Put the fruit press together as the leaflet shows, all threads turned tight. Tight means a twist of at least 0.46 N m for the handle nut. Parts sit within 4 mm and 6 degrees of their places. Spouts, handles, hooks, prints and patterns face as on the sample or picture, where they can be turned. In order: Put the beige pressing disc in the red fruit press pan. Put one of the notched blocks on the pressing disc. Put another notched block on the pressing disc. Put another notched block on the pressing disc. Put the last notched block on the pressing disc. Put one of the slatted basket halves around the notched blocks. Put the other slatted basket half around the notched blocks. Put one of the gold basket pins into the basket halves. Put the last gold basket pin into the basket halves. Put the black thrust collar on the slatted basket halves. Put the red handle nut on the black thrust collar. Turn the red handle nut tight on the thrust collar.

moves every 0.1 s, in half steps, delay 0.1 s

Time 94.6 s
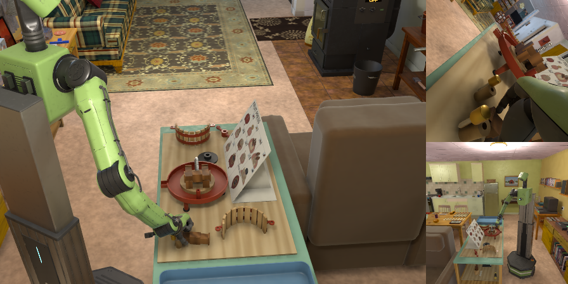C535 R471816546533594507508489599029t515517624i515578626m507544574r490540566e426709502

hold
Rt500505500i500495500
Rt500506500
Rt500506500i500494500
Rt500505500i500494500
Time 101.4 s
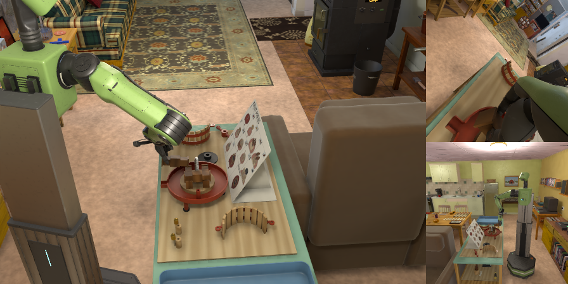C535 R448772616524597497487507599011t515529624i515565625m507545562r490543556e469684539

B500500573
B500500566
B500500557
B500500546
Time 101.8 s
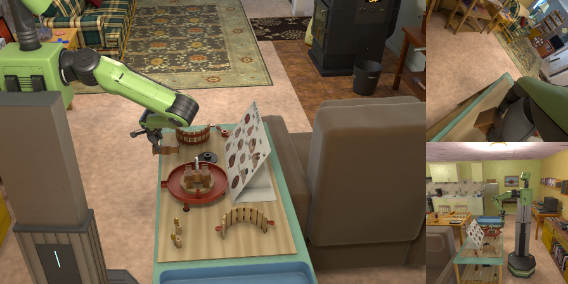C535 R438772632524597501470507595011t515529624i515565625m507545562r490543556e473684557

B500500532
B500500517
B496500506
R501500497 B485500502
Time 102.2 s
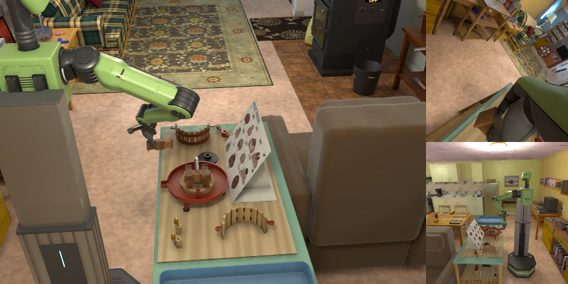C535 R433773639524597503462507592011t515529624i515565625m507545562r490543556e474684569

B469500504
B455500506
B445500508
B442500509
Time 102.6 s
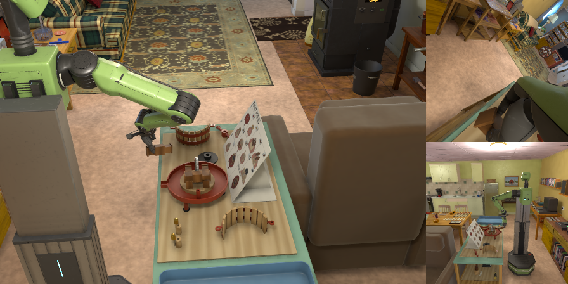C535 R433773626524597503461507592011t515529624i515565625m507545562r490543556e474684560

B445499509
B455500508
B468500504
B485500502
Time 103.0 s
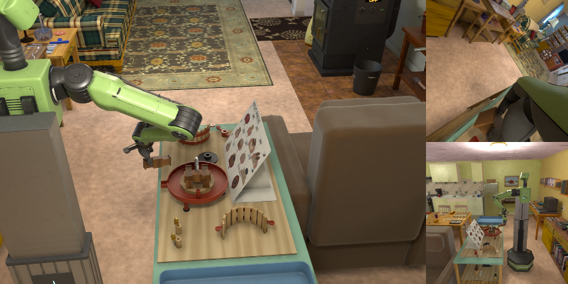C535 R433772605524597504459506591011t515529624i515565625m507545562r490543556e476684540

hold
Rt504542478
hold
hold
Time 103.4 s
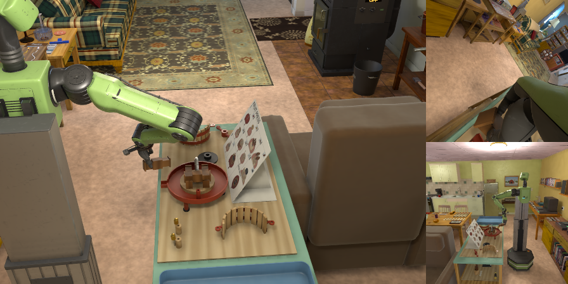C535 R433773605524597504458507591010t514529624i515565625m507545562r490543556e476685536

hold
hold
hold
hold
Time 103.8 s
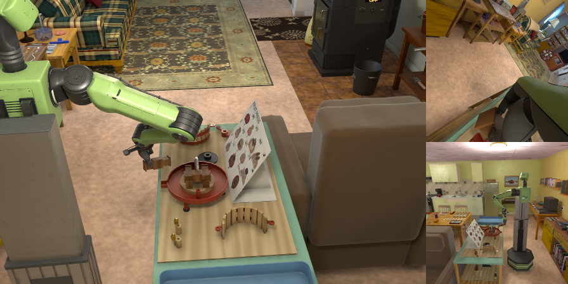C535 R433773604524597504459507591010t512530624i515566625m507545562r490543556e476684537

Rt507540479i509456475
hold
R505494502499502498500
R517482514498506490500
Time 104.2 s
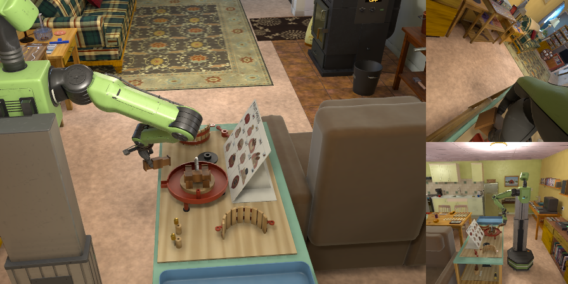C535 R433773604524597504459507591010t512530623i515566625m507545562r490543556e476684537

R536472530499512483500
R556470547502518479500
R574478557506524480500t508540479
R586490558510526482500
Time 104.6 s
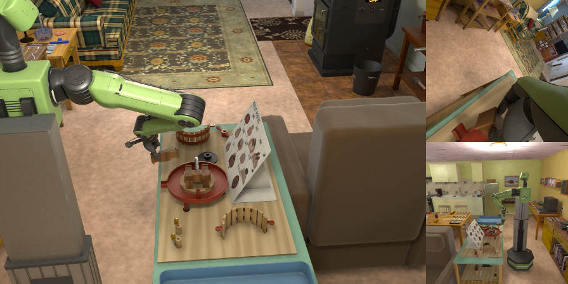C535 R445767613537593500472511595010t513530623i515566625m507545562r490543556e480677549

R591504551510526489500
R595522540510524498500
R590540529510520507500
R579558515509514511500
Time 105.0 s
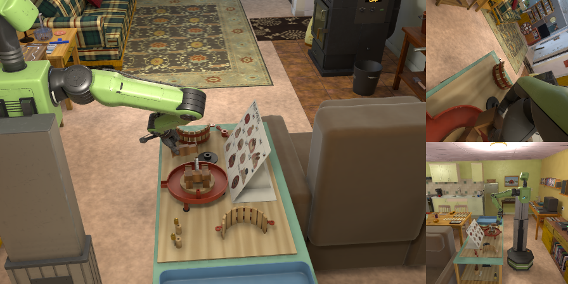C535 R464771622539592499489505599010t513530624i515566625m507545562r490543556e480677551

R559564504509508511500
R530558498510504508500
R505544498508500503500
R496522502
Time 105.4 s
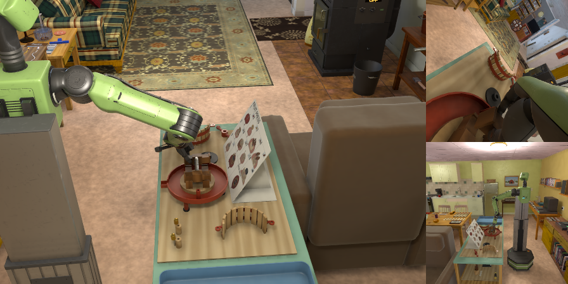C535 R472783622533594504493499600010t513530624i515566625m507545562r490543556e474692540

R497506503
Rt508540479
hold
R499500498501502502500
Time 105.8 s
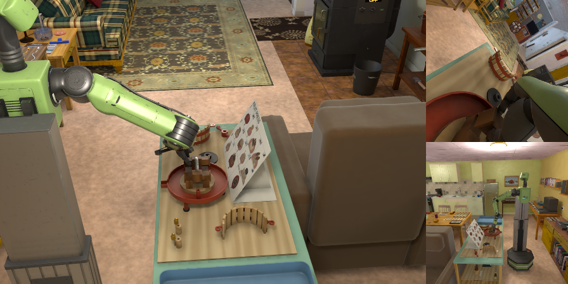C535 R472784622534594504492498600010t514530624i515566625m507545562r490543556e473693539

R500502500503504507500
R500502500505506511500
R503502501503508512500
R503502501504508509500
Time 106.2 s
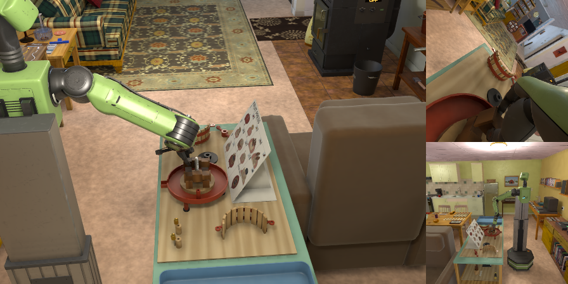C535 R472784622529596505496496600010t516530624i515566625m507545562r490543556e473693540

hold
hold
R498500501500500500500
hold
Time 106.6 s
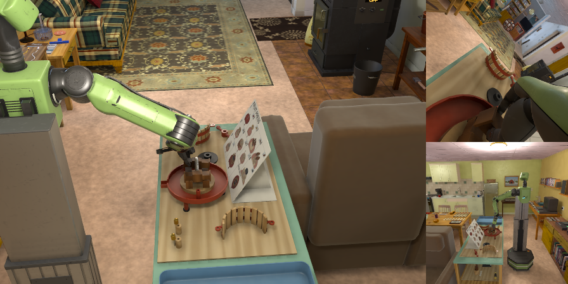C535 R472785622526596506499495600010t516530624i515566625m507545562r490543556e473693540

R500500500
R500498500500496500500
R501498497499492498500
R501500497499490498500
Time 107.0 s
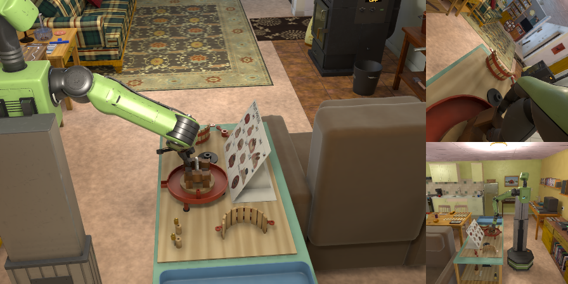C535 R472785623526596506497495600010t516530624i515566625m507545562r490543556e474693540

R501500497499492498500
hold
R500498500500498500500
hold
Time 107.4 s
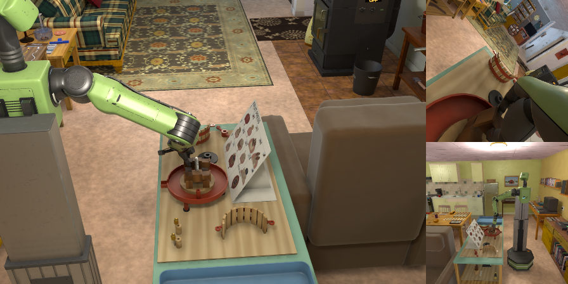C535 R472785622526596507492495600010t516530624i515566625m507545562r490543556e474691540

hold
R500504500
R500508500502498499500
R500510500
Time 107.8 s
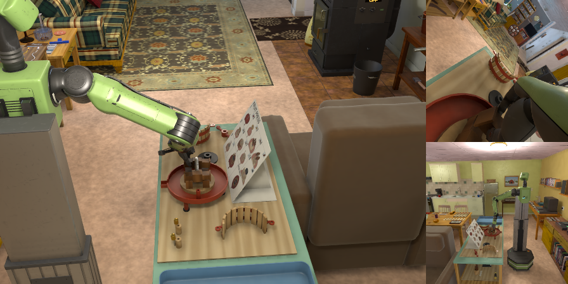C535 R472785622526596507492495600010t516530624i515566625m507545562r490543556e474691540

R498508501501500497500
R498508501
R497510499501500497500
hold
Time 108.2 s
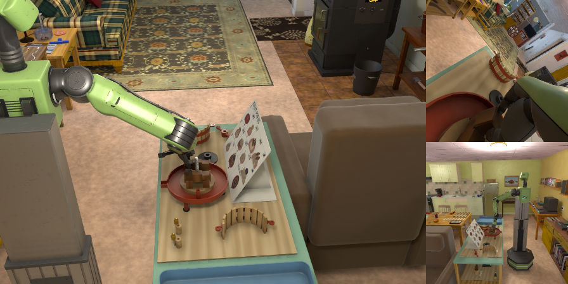C535 R472787622527596508491494599010t516530624i515566625m507545562r490543556e472695538

hold
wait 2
R498500501t504540480
R498502501
R498504501500500496500
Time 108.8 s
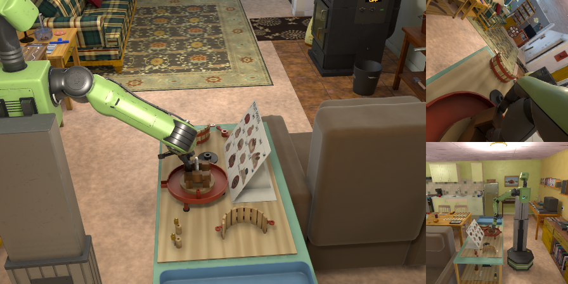C535 R472788622528596508491494599010t515530624i515566625m507545562r490543556e471697538

R496504502499500494500
R496504502499500494500
R496506500499500492500
hold
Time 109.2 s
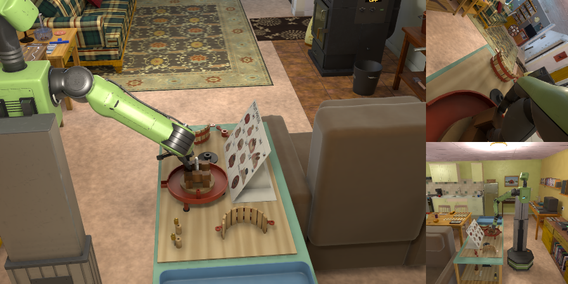C535 R472789622532594507491495599010t515530624i515566625m507545562r490543556e469700537

hold
hold
R500500500500500500500t502522492i504475491
Rt499500500i500499500
Rt500499500i500502500
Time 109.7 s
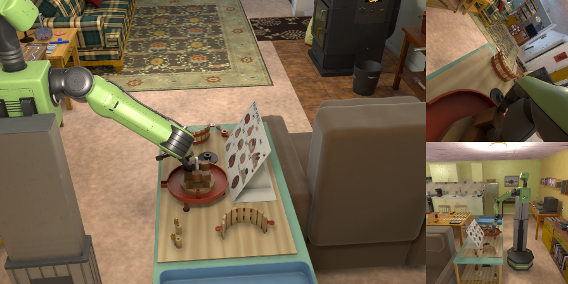C535 R471789622533594507491496599011t515529624i515566625m507545562r490543556e469701536

Rt500498500i500503500
Rt500498500i500503500
Rt500492500i500507500m500499503r500499503
Ri500505500m500499506r500499505
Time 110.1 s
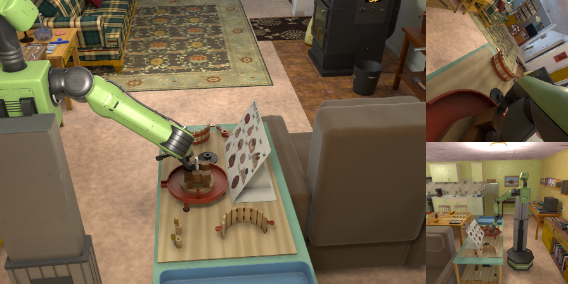C535 R471789622533594507491496599016t515526624i515570626m507545562r490543556e469701536

Rt500495500i500502500m499500507r500499506
Rt500499500m499500506r500499506
Rm500500505r500499505
Rm500500502
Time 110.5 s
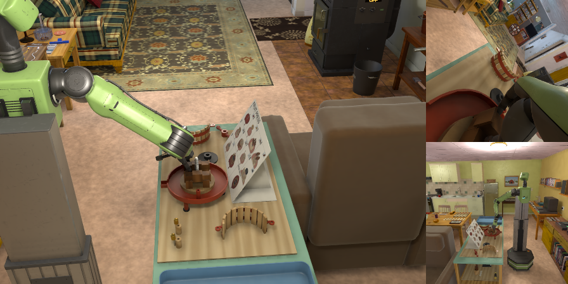C535 R471789622533594507491496599024t515520624i515574626m506544570r490541562e469701536

Rm500500502
Rm500500502r500500501
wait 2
R500478500498500501500m500500501
R503456503496498500500t500504500i500495500
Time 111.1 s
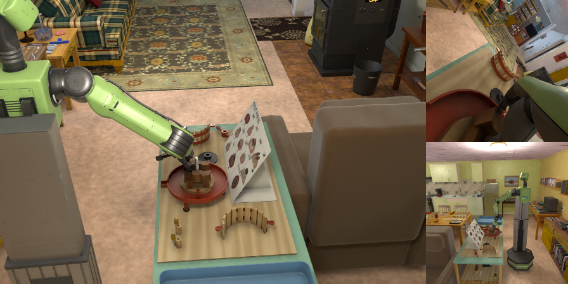C535 R471789622533594507491496599023t515520624i515573626m506544574r490541566e469701536

R517440523497496499500i500494500
R536440541500494500500t500504500i500494500
R563456542500490504500t500504500
R584480526498488510500i500495499
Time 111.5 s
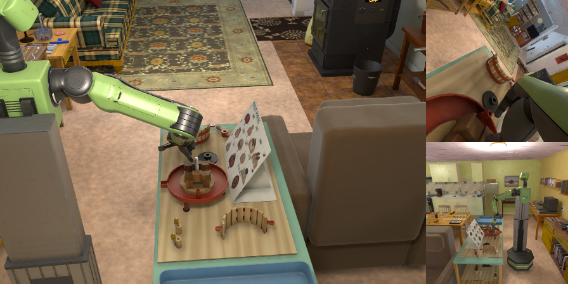C535 R475778626533594507488497599017t515524624i515568626m506544574r490541566e477685546

R596500494496488511500t501511498i502488497m500500498r500500498
R597512463494490511500t500501500i500501500m499500500r500499500
R591516439492492510500m500500501r500500501
R581516426491494509500m500500501
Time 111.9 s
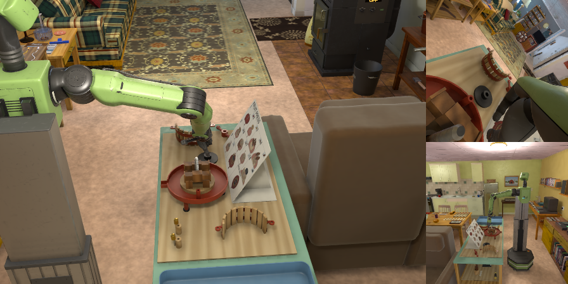C535 R496778625524597506479499598008t515530624i516562625m506544574r490540565e480675553

R570518418491496504500
R563520410490500502500
R556520406491500500500
R551520404491502500500
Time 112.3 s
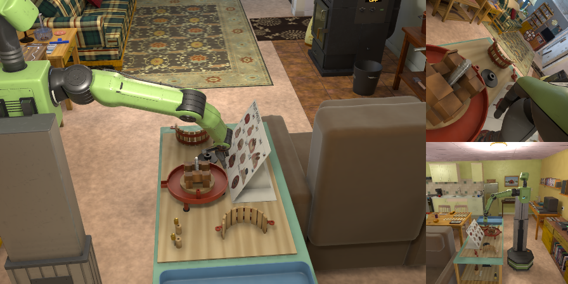C535 R511782607521598500477505597013t515527624i515567625m506544574r490541566e480677548

R545522401492502497500
R538524399490502493500
R532532400491504489500
R524536403492506486500
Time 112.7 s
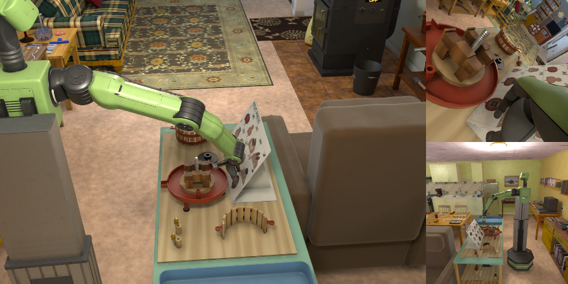C535 R519786589523597495478510597013t515527624i515567625m506544574r490541566e479680542

R513542422495506485500
R506540445497504484500
R500526471
R500508491498502496500
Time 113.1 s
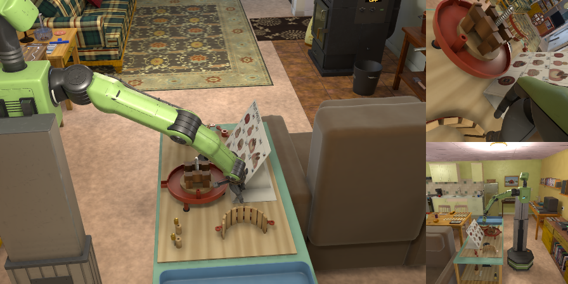C535 R523794572532594490483516597013t515527624i515567625m506544574r490541566e475687534

hold
hold
hold
hold
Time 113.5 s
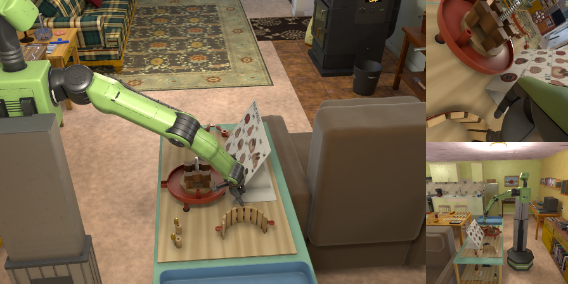C535 R523795571534594489484517597013t515527624i515567625m506544574r490541566e474688533

hold
hold
hold
R510500502506496499500
R518500501515494500500
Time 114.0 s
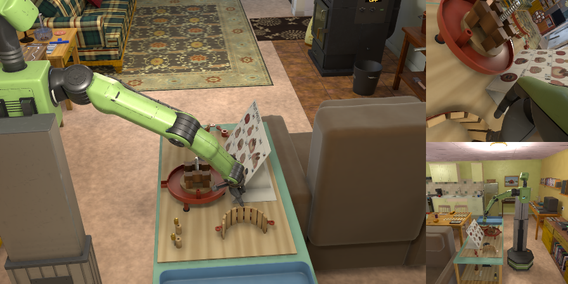C535 R523795571534594489484517597013t515527624i515567625m506544574r490541566e474688533

R519504498524492500500
R512510492528490498500
R498516490531490497500
R485520491529490496500
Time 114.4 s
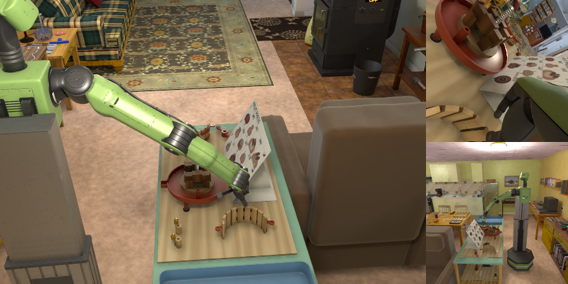C535 R527796571534594505479503598013t515527624i515567625m506544574r490541566e470697533

R478524495522494495500
R481526497512500492500
R489528500504504494500
R496526502499506492500
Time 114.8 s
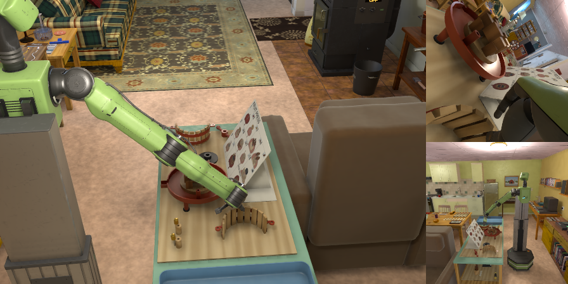C535 R523800570537590521474488596013t515527624i515567625m506544574r490541566e463710538

R498524501497508493500
R500520500498506495500
R500512500498504496500
hold
